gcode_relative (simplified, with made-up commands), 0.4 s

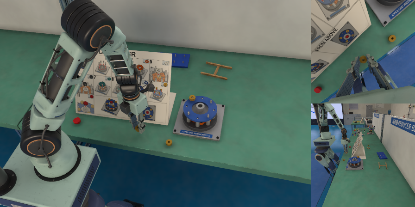R 317 -162 61, 0 -1 -100, -44 -90 1, 24. Base. Camera -387 -499 1024, 64 23 -74, 25 -96 -8

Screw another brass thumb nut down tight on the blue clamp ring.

G91 G1 X17.8 Y-57.1 Z32.6 A0.2 B0.3 C28.0 S15.7
